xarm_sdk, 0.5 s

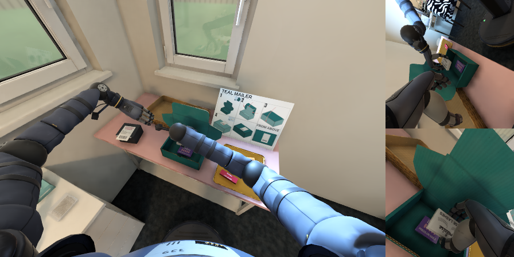R 549 54 891, -1 0 -100, 96 -29 -1, 50, tips 15 13 124, 21 78 125, 4 78 125, -13 78 121, -27 74 110. L 617 287 982, 47 -17 -87, 48 87 9, 76, tips 15 -2 124, 21 -92 126, 4 -92 125, -12 -93 122, -27 -94 107. Base. Head 2 48. Camera 129 3 1462, 67 2 -74, 3 -100 0
right.set_servo_cartesian([548.8, 53.7, 890.8, -179.5, -0.1, 73.2])
right.set_gripper_position(439)
right.move_thumb(15.3, 13.1, 124.1)
right.move_index(21.0, 77.8, 125.2)
right.move_middle(4.0, 77.6, 125.1)
right.move_ring(-12.9, 77.6, 121.2)
right.move_little(-27.3, 74.2, 109.6)
left.set_servo_cartesian([617.3, 286.6, 982.1, 174.1, 29.3, 148.2])
left.set_gripper_position(670)
left.move_thumb(15.1, -1.6, 124.2)
left.move_index(21.0, -92.3, 125.5)
left.move_middle(4.0, -92.2, 125.3)
left.move_ring(-12.4, -93.0, 121.6)
left.move_little(-27.3, -93.8, 107.3)
base.move(0.0, 0.0, 0.0)
head.move(2.0, 48.0)

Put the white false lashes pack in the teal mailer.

right.set_servo_cartesian([557.4, 64.9, 889.8, -179.9, 0.0, 69.4])
right.set_gripper_position(308)
right.move_thumb(14.6, 28.1, 122.1)
right.move_index(20.3, 70.0, 124.2)
right.move_middle(3.9, 72.4, 124.0)
right.move_ring(-12.6, 76.6, 121.7)
right.move_little(-27.2, 74.6, 109.6)
left.set_servo_cartesian([617.1, 286.3, 982.3, 174.2, 29.3, 148.2])
left.set_gripper_position(674)
left.move_thumb(15.2, -1.7, 124.0)
left.move_index(21.0, -92.6, 125.1)
left.move_middle(4.0, -92.0, 125.3)
left.move_ring(-12.5, -93.2, 121.6)
left.move_little(-27.2, -93.8, 107.3)
head.move(2.1, 48.0)
